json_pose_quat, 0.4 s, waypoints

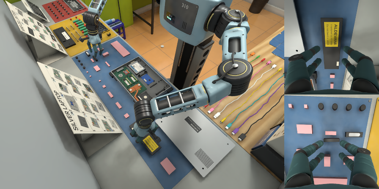R 463 -359 55, 18 0 -98, 1 -100 0, 39, tips 19 -28 131, 19 28 131, -19 27 131, -19 -27 131. L 560 282 60, 0 0 -100, 100 -1 0, 56, tips 19 36 131, 19 -36 131, -19 -36 131, -19 36 131. Base. Camera 703 467 750, -33 -44 -84, -78 62 -2
{"right": {"position": [0.463, -0.359, 0.055], "rotation": [0.000, 0.996, 0.006, 0.090], "gripper": 0.039, "thumb": [0.019, -0.028, 0.131], "index": [0.019, 0.028, 0.131], "middle": [-0.019, 0.027, 0.131], "ring": [-0.019, -0.027, 0.131]}, "left": {"position": [0.560, 0.282, 0.060], "rotation": [0.000, 0.712, 0.703, -0.002], "gripper": 0.056, "thumb": [0.019, 0.036, 0.131], "index": [0.019, -0.036, 0.131], "middle": [-0.019, -0.036, 0.131], "ring": [-0.019, 0.036, 0.131]}, "base": [0.000, 0.000, 0.000]}

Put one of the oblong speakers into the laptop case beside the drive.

{"right": {"position": [0.463, -0.360, 0.026], "rotation": [0.000, 0.996, 0.008, 0.091], "gripper": 0.040, "middle": [-0.019, 0.028, 0.131], "ring": [-0.019, -0.028, 0.131]}}
